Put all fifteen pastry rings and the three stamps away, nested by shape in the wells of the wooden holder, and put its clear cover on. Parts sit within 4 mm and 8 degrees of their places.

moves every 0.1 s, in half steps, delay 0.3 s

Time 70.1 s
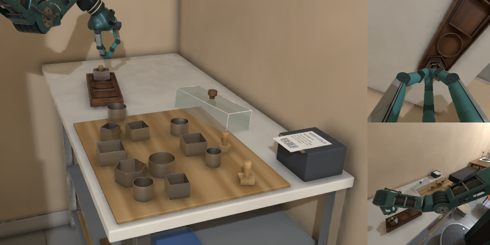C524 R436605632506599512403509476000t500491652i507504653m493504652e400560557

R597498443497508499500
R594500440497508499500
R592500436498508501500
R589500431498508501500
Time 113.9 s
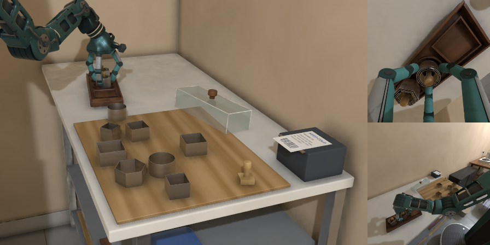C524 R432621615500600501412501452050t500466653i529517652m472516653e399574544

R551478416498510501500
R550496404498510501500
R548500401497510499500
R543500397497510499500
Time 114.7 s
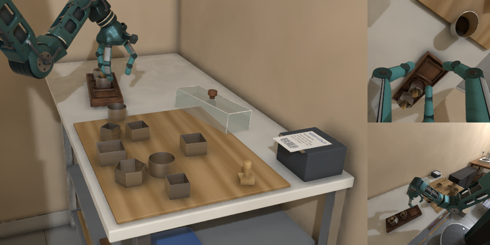C524 R448608587500600501408501462069t500457653i537521652m463521653e404583529

R511528410498510501500
R505536433498508501500
R503534459
R502524482499502498500
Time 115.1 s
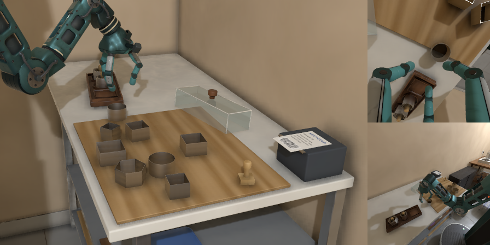C524 R453609566500600501405500470069t500457653i537521652m463521653e403588516

R501512494
hold
hold
hold
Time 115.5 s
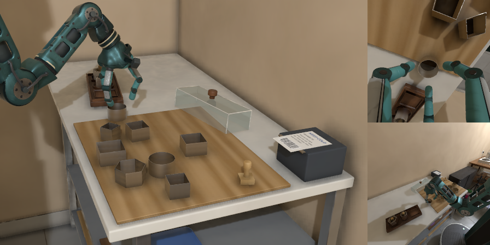C524 R454616556500600500404500473069t500457653i537521652m463521653e400592508

R498522504t500505500i496498500m505497499
R497544507
R498548504t500505500i496498500
R499534503t500505500i496498500m504498500
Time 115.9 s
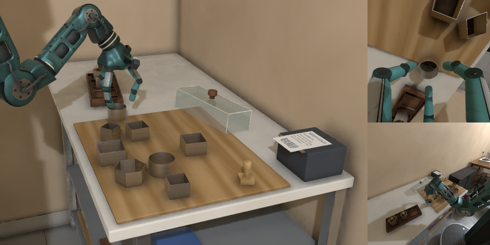C524 R454616556500600500404500474069t500457653i537521652m463521653e399592508

R500518500t500506500i496498500m504498500
R500506500500500500500t500505500i496498500m504498500
Rt500506500i496498500m501500500
Rt500502499i499500500
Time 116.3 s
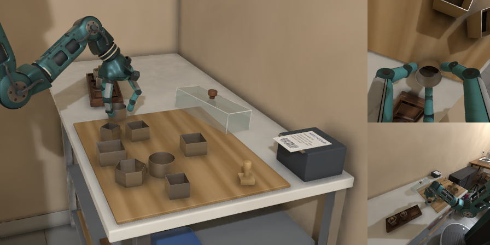C524 R454625557500600500404500474057t500464653i532519652m469518652e397593505

Rt500505499i495497499m505497499
R500498500t500507497i491495497m510494497
R500494500
R500482500
R500468500
R501452502
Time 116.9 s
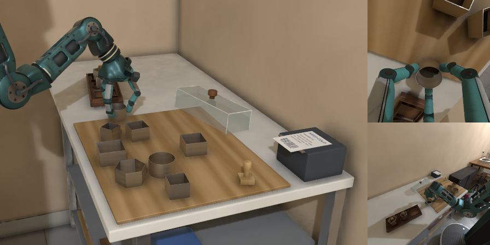C524 R454625556500600500404500474051t500467653i530517652m470517652e397593505

R500444500
R500452500
R500468500
R500484500
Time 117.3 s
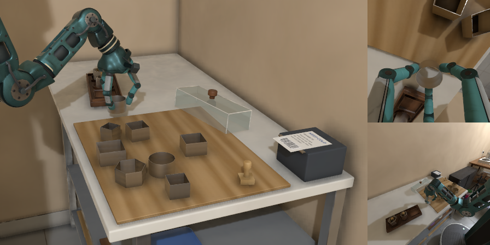C524 R454617557500600500404500474051t500467652i530517652m470517652e399592507

hold
hold
hold
R500484517500498500500
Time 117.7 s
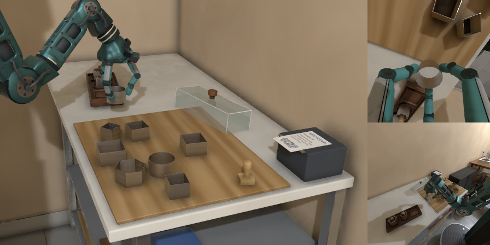C524 R454612557500600500404500474051t500467652i530517652m470517652e401591510

R496468537500496500500
R492464566500492500500
R488470588500490500500
R482482605500488500500
R476492606500488500500
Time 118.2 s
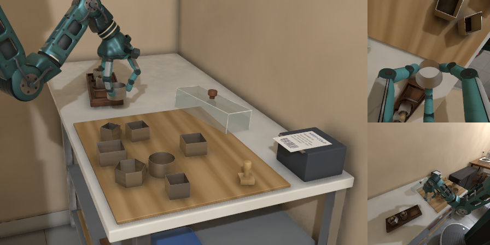C524 R453608560500600500404500472051t500467652i530517652m470517652e403589513

R470498604501490502500
R464500603503490501500
R458500602502488499500
R453500601502488499500
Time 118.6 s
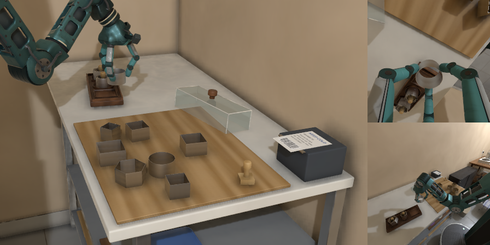C524 R450605580500600499406500465051t500467652i530517652m470517652e406584527

R450500593502488499500
R452500582503490501500
R460504562501492502500
R472510541
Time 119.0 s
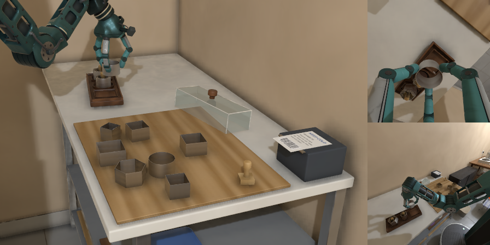C524 R442605601500600499410500457051t500468652i530517652m470517652e404576539

R486510519
hold
R500500500
hold
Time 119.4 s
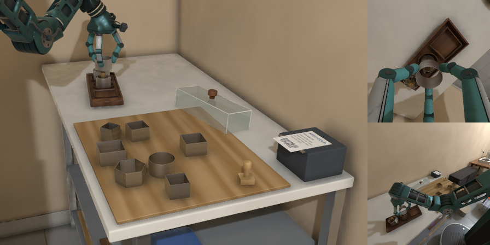C524 R433606615500600499412499452051t500468652i530517652m470517652e401571547

hold
R500516500
R500532500503500501500
R500540500
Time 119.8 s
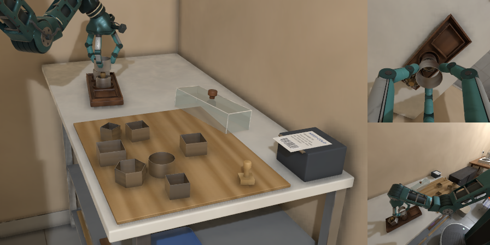C524 R433606616500600500412499452051t500468652i530517652m470517652e400570547

R500538500
R500538500
R500538500
R500536500
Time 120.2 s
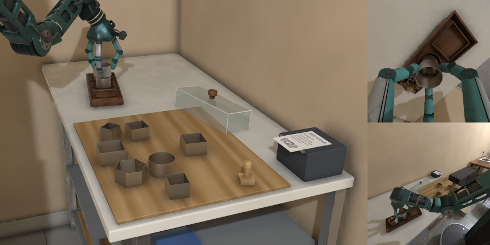C524 R433613616499600501412500452051t500468652i530517652m470517652e400572546

R500532500
R500520500i491497497
R500508500i491497497
Ri492497497
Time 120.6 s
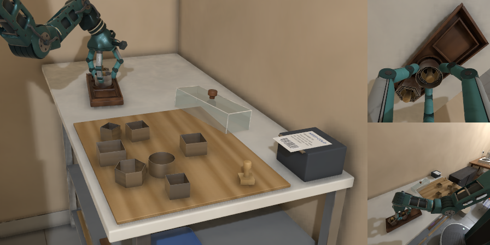C524 R433620616499600501412500452051t500468652i530517652m470517652e400573544

R499502498t500506499i492497498
Ri492497498
Ri492497498
Rt500505499i494498499m506496498
Rt500502500i498499500m502499500
R500504500t500499500i501500500m499500500
Rt500499500i501501500m499501500
R500498500t500498500i502501500m498501500
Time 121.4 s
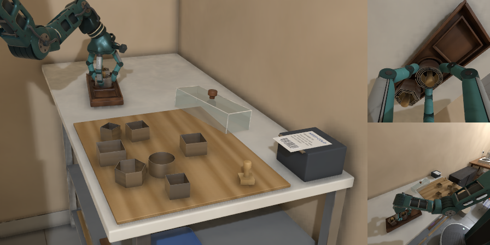C524 R433622616500600501412500452051t500467653i530517652m470517652e399574544

R502476499t500498500i502501500m498501500
R505452497t500493500i505503500m495503500
R524434488500508500500t500490499i508505500m492505500
R547432473498518501500
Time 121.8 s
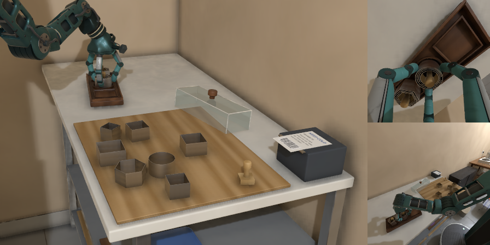C524 R433622616499600501412500452055t500465653i531518652m468518652e399574544

R570452454498526501500t500495500
R586478441500528500500t500498500
R590496433499530498500
R586500428499532498500
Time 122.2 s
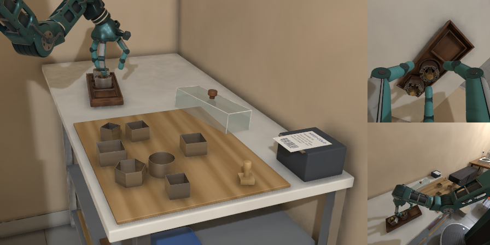C524 R439609612499600501408500460073t500455652i538522652m461522652e402572545

R583500423498532501500
R581500420498532501500
R577498418499532498500
R572500414499532498500
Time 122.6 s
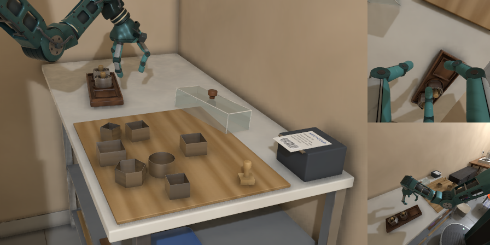C524 R457608598500600501402500481075t500454652i539523652m460523652e410574540

R567500410499532498500
R563500408500532500500
R559500406500532500500
R555500404497532499500
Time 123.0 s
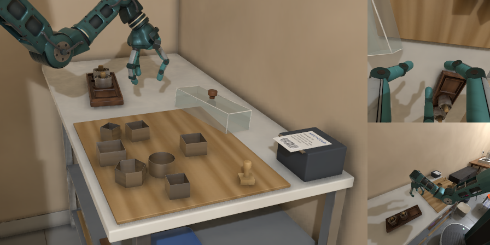C524 R473608580500600501400500504075t500454652i540523652m460523652e417575533

R550500400497532499500
R546500398499532498500
R539500395500534500500
R534500394500534500500
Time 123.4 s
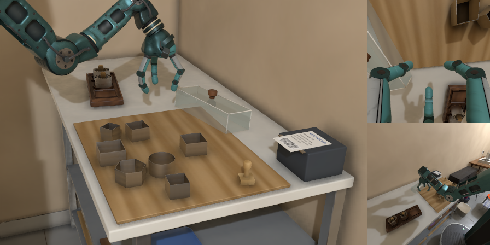C524 R485608560500600501404500527075t500454652i540523652m460523652e422577525

R529500390497532499500
R524500391497532499500
R519500390498532501500
R511500390500534500500
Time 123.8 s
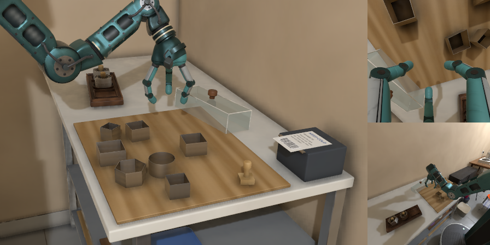C524 R493608538500600501413499549075t500454652i540523652m460523652e426579517

R506500389499534498500
R500500388497534499500
R496500389498534501500
R490504390498534501500
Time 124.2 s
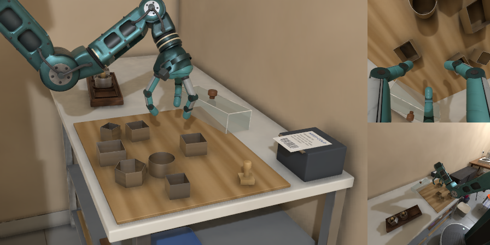C524 R496608515500600501427499568075t500454652i540523652m460523652e428581507

R484516397498532501500
R483528409498528501500
R486534434499522498500
R490534461499514498500
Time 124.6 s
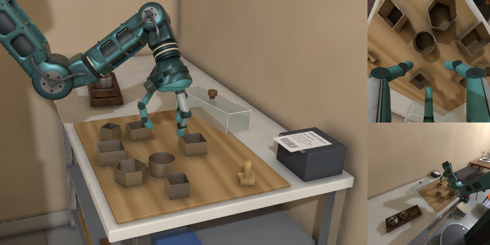C524 R495609492500600501446499584075t500454652i540523652m460523652e428582498

R495524482498508501500
R499510496
R501502502
hold
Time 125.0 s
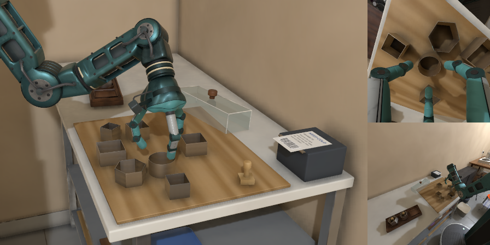C524 R492615480500600501458500591075t500454652i540523652m460523652e424585492

hold
hold
R498522501t500505500i496498500m504498500
R497544502
R497548502t500505500m504498500
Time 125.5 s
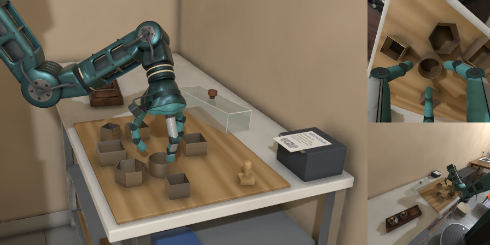C524 R492616480500600500459500591075t500454652i540523652m460523652e424585492

R498532501t500505500i496498500m504498500
R498516501501500497500t500505500i496498500m504498500
Rt500505500i496498500m504498500
Rt500505500i496498500m504498500
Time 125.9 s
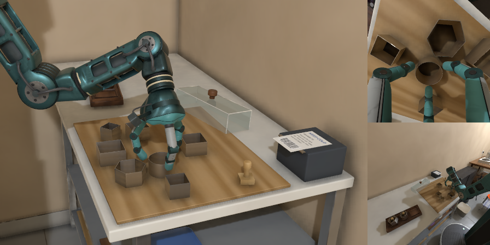C524 R491623480499600500459500591067t500459652i536521652m463521652e422586492

R500500500t500499500i500500501m504498500
Rt500502499i497498499m503498499
Rt500506498i492496498m507496498
R500494500t500508498i491495497m508495497
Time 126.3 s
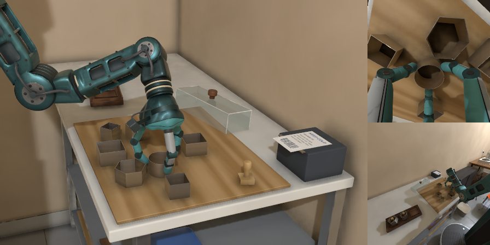C524 R491625480501600500459500591059t500463653i534519653m467519653e421587492

R500482500i492495498
R502466499
R500452500m507496498
R500446500
R500452500
R500466500
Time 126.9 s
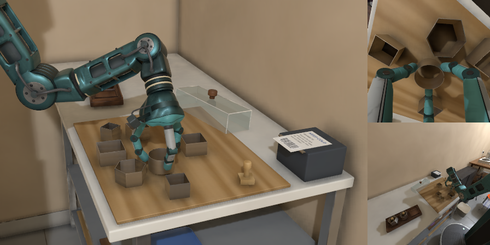C524 R491622480501600500459500591057t500464652i532519652m468518652e422586492

R500482500
hold
hold
R504482517500494500500
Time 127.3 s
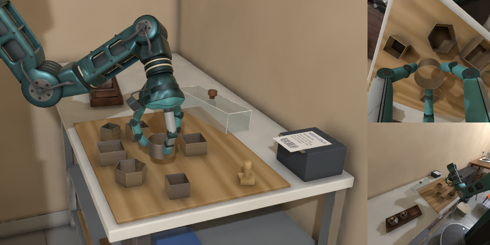C524 R491612480501600500459500591057t500464652i532519652m468518652e425585492

R508468536500486500500
R515464567500476500500
R517472591498470501500
R516482608500466500500
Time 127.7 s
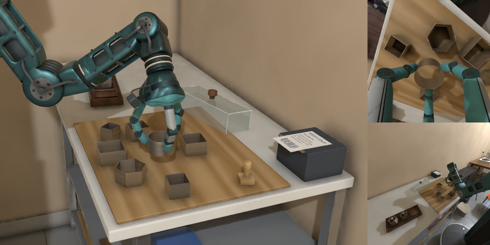C524 R492610481500600500457500590057t500464652i532519652m468518652e426584493

R511494611500466500500
R505500613500466500500
R498500613501466502500
R493498612503464501500
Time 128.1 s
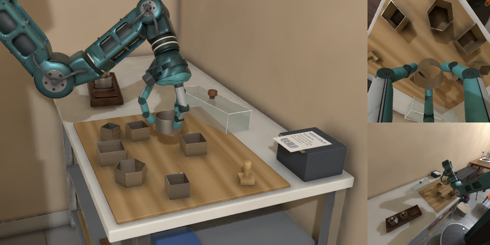C524 R495605498500600500440501580057t500464652i532519652m468518652e429581500

R487498611502466499500
R480500611502466499500
R477500611502466499500
R470500608503466501500
